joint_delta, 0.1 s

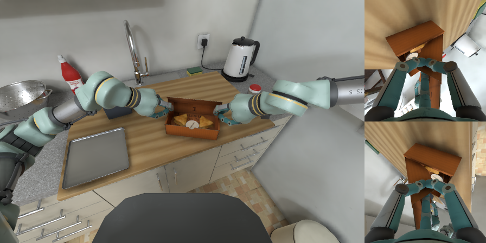R joints 117 51 -124 132 -138 47 120, 499 -144 145, 54 42 -73, -76 61 -22, 1, tips 0 -5 146, 6 4 146, -11 9 148. L joints 65 40 -58 121 -139 80 65, 529 57 144, 46 -58 -67, 89 36 29, 1, tips 0 7 145, 6 -2 145, -10 -7 149. Torso joints 402. Base. Head 0 47. Camera 105 0 527, 68 0 -73, 0 -100 0

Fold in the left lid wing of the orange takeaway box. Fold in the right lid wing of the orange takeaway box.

R429520528543330557508501t500512494i485491490m517487488 L447523491545426433484501t500490494i485507490m520513486 T499 B500500500 E499500
